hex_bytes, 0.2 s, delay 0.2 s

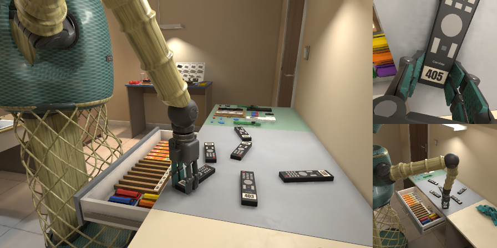R -10 393 608, 1 100 0, 76 0 -65, 43. Base. Camera 1214, 0 31 95, 100 1 0

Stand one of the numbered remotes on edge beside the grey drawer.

8047CE6D07ED7F0872B03800800800
